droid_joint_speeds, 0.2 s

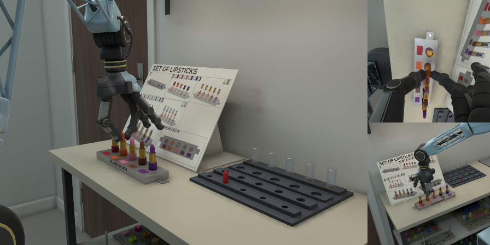R joints -24 11 12 108 -6 58 41, 542 319 87, 7 0 -100, 100 -4 7, 8, tips 0 -17 176, 30 106 171, 0 14 178, -30 111 168. Torso joints 248. Camera -8 -517 327, 67 71 -21, 73 -69 0

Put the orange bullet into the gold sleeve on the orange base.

[0.00, 0.01, 0.00, 0.01, 0.00, -0.02, 0.00, 1.00, 0.000, -0.010, 0.003, 0.000, 0.000, 0.000, 0.000, 0.012, 0.008, 0.000, 0.000, 0.000, 0.000]
